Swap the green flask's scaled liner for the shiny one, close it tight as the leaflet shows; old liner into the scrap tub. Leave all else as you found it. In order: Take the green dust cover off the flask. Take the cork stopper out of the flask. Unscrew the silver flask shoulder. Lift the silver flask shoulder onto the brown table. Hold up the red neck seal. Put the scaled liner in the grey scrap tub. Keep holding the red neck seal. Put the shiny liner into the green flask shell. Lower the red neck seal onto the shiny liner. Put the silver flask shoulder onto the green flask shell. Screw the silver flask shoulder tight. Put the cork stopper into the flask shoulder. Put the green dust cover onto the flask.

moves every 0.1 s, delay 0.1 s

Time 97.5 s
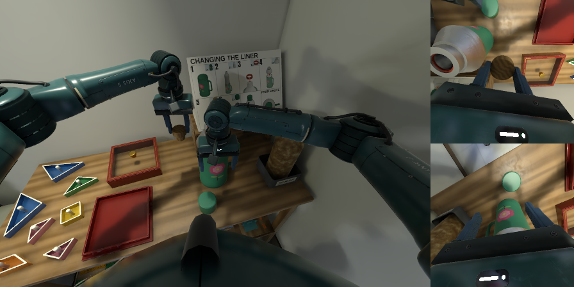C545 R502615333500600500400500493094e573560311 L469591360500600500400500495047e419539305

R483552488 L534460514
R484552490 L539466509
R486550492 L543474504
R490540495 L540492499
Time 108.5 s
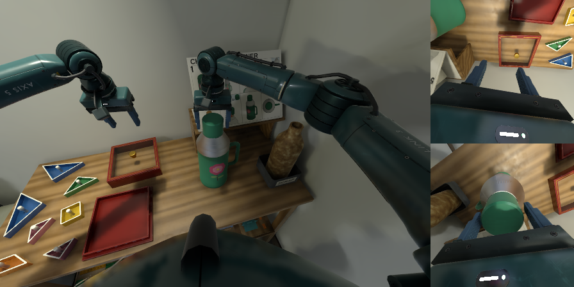C545 R499592364499600500400499494090e557541316 L427583355497597525401500488064e384536282

R499474500
R500468499
R504465493
R508465484
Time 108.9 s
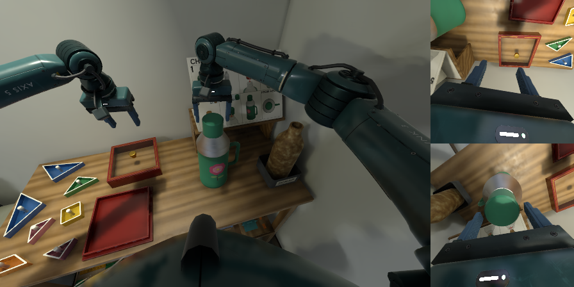C545 R498582364500600500400500494090e556537316 L427583355497597525401500488064e384536282

R514470472
R518475463e536486496
R521482457e541483493
R521486456499500500500e537486492
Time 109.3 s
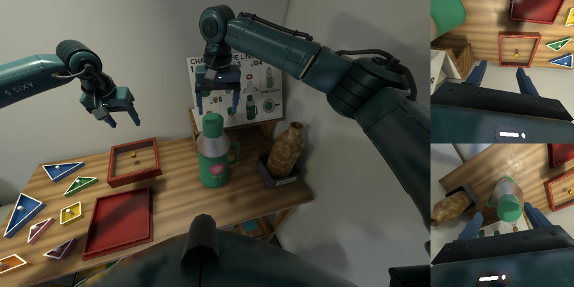C545 R503569353500600501400500494090e566531315 L427583355497597525401500488064e384536282

R518492463e530489492 L500500500
R513495473e522487492
R507498484e512491495
Re504496498
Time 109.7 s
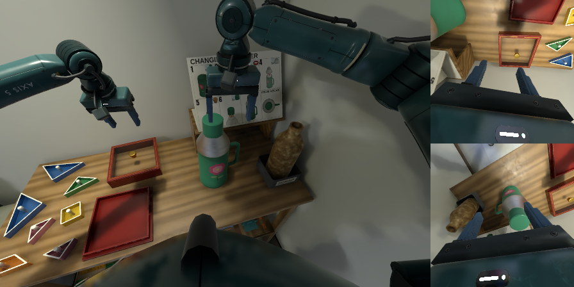C545 R511565338500600501400500494090e579526312 L427583355497597525401500488064e384536282

hold
hold
hold
hold
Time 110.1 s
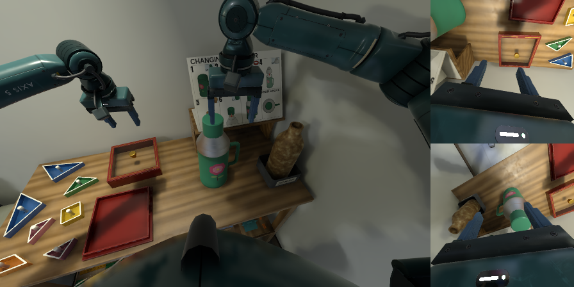C545 R511565336500600500400500494090e580524311 L427583355497597525401500488064e384536282

hold
hold
hold
hold
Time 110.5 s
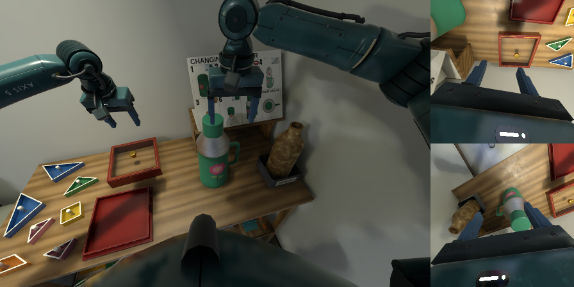C545 R511565336500600500400500494090e580525311 L427583355497597525401500488064e384536282

hold
hold
hold
hold
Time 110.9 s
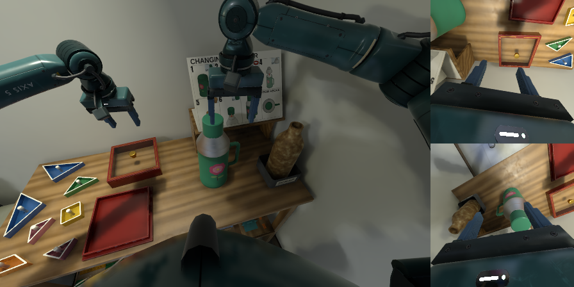C545 R511565336500600500400500494090e580525311 L427583355497597525401500488064e384536282

done
